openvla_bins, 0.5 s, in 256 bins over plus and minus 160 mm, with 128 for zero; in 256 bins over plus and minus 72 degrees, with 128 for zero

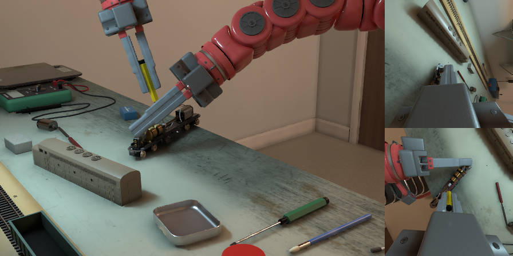R -72 -75 822, 33 93 15, -94 33 -1, 10. L -84 1 752, -76 65 -7, -63 -76 -14, 0. Camera 1140, -3 -95 -32

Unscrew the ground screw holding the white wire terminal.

128 128 128 128 128 128 2 128 128 128 128 128 128 0
